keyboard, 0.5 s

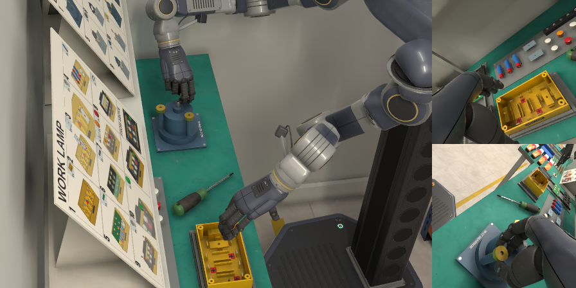R -52 1266 1466, 0 100 1, 38 1 -92, 17, tips 13 34 123, 25 69 126, 6 62 124, -10 42 57, -22 42 51. L 109 1208 985, 0 100 0, 96 0 27, 96, tips 15 12 123, 21 -106 124, 4 -106 125, -13 -107 122, -28 -104 102. Base. Camera 2146, 2 70 71, 100 -3 0

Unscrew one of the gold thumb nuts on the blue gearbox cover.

R> e58 z8 thumb 0 -1 0 index 0 3 0 middle 0 2 0
